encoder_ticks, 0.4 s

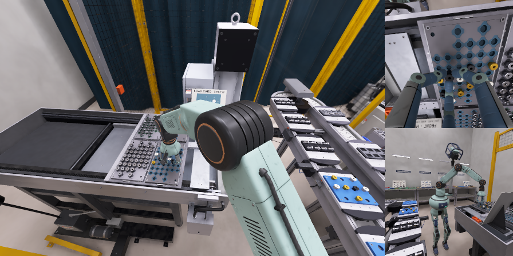R joints -33 39 83 -4 53 -14, 476 319 27, 0 0 -100, 65 76 0, 14, tips 0 -13 146, 13 8 146, -14 9 145. Torso joints 302. Base. Camera 54 211 626, 75 1 -66, 2 -100 0
1667,2494,2990,2002,2653,1889,14,0,-13,146,13,8,146,-14,9,145,302,0,0,2048

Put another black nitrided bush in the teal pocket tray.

1669,2512,2998,2001,2626,1890,0,0,-6,142,1,3,140,-2,3,139,302,0,0,2048
